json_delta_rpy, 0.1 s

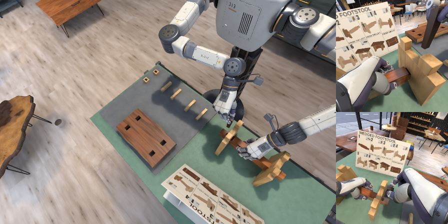R 475 249 248, -1 42 -91, 100 3 0, 0, tips 15 37 124, 17 57 126, 6 45 63, -10 43 56, -22 42 50. L 472 352 96, 0 -46 -89, -100 3 -1, 24, tips 14 -27 124, 20 -66 125, 4 -65 125, -13 -64 121, -28 -63 109. Base. Camera 838 333 946, -26 -39 -88, -71 70 -10

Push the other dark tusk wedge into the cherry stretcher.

{"left": {"grip": 0.09}}
